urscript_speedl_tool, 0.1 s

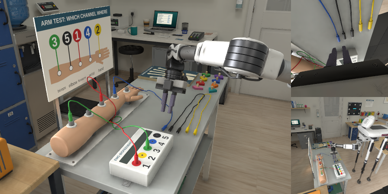R 83 459 868, -18 91 -37, 88 -1 -47, 18. Base. Camera 540, 0 42 91, 100 0 0

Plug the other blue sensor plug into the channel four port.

speedl(in_tool([0.028, -0.003, 0.114, 0.00, 0.00, 0.00]), a=5)
rq_move(213)
set_base([0.000, 0.000, 0.00])
